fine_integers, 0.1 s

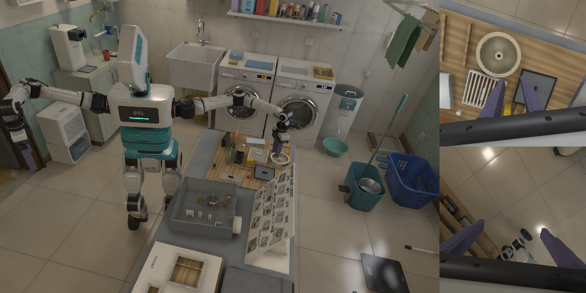R 450 -409 269, 0 0 -100, -82 -58 0, 128. L 117 768 110, 0 -1 -100, 98 21 0, 35. Base. Camera 1364 372 1105, -79 4 -61, 0 100 7
44957,-40942,26921,27887,-14404,48,12800,11721,76792,10951,19643,24380,-134,3473,0,0,0

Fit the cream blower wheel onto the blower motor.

44966,-40947,26934,27883,-14406,51,12800,9090,80375,9838,19256,24840,-56,3473,3,0,0
